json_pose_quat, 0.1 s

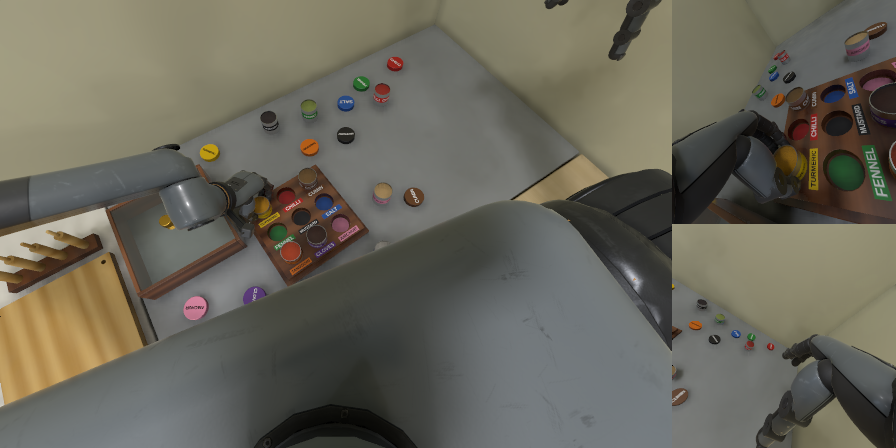R 338 -503 403, 0 0 -100, 100 0 0, 96, tips 17 -13 122, 29 106 123, 6 107 125, -13 40 67. L 437 33 53, 1 0 -100, -71 71 0, 39, tips 17 -18 123, 26 -74 125, 6 -72 124, -14 -43 56. Base. Head -23 69. Camera 101 -22 670, 33 -14 -93, -39 -92 0
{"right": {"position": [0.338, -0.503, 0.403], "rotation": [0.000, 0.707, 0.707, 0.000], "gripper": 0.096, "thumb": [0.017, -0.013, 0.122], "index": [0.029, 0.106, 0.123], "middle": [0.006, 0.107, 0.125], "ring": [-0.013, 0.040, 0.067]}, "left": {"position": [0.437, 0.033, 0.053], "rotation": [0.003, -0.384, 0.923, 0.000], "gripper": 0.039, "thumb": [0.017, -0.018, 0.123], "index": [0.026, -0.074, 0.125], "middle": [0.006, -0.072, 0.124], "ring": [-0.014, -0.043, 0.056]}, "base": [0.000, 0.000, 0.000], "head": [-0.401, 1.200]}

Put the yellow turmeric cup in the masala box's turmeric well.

{"left": {"position": [0.438, 0.034, 0.053], "rotation": [0.002, -0.384, 0.923, 0.001], "gripper": 0.040, "thumb": [0.017, -0.017, 0.123], "index": [0.026, -0.075, 0.125], "middle": [0.006, -0.073, 0.124]}}
